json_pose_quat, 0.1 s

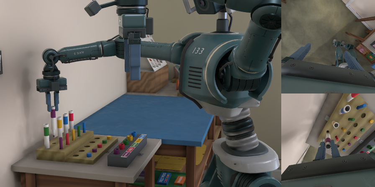R 599 -379 181, 0 0 -100, -92 -39 0, 18. L 358 402 436, 0 0 -100, 0 -100 0, 110. Base. Camera 451 1312 563, -12 -97 -19, -99 12 -1
{"right": {"position": [0.599, -0.379, 0.181], "rotation": [0.002, -0.833, 0.553, -0.001], "gripper": 0.018}, "left": {"position": [0.358, 0.402, 0.436], "rotation": [0.000, 1.000, 0.000, 0.000], "gripper": 0.110}, "base": [0.000, 0.000, 0.000]}

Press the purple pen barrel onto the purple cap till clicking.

{"right": {"position": [0.575, -0.364, 0.225], "rotation": [0.000, -0.833, 0.553, 0.000], "gripper": 0.000}}
